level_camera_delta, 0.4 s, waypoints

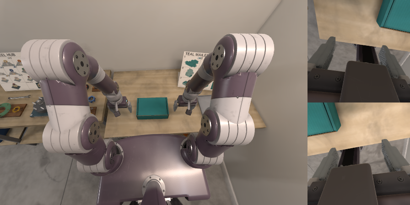R 184 636 327, -1 100 2, 100 1 4, 93. L -196 632 312, 1 100 0, 100 -1 4, 94. Base. Camera 1683, 0 86 50, 100 0 0

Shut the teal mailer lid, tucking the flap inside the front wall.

R502500501499500499500 L498501502 B500500500
